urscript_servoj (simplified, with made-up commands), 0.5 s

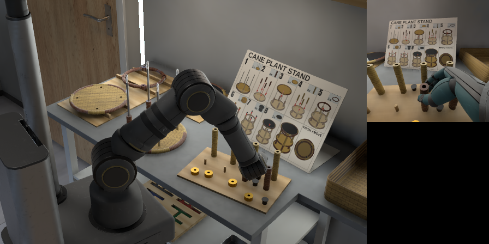R joints 22 41 4 112 97 44 -87, 522 22 78, 2 71 -70, 100 -3 0, 16, tips 13 25 105, 18 53 105, 3 53 105. Torso joints 583. Base. Camera -338 -874 1005, 48 70 -53, 83 -56 1
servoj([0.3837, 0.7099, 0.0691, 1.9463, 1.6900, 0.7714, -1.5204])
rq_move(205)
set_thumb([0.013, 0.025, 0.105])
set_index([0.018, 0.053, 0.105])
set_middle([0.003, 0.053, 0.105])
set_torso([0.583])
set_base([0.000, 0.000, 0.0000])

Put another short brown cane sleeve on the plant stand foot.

servoj([0.3657, 0.5387, 0.0529, 1.9673, 1.5341, 0.7880, -1.3060])
rq_move(254)
set_thumb([0.013, 0.029, 0.104])
set_index([0.018, 0.051, 0.105])
set_middle([0.004, 0.053, 0.105])
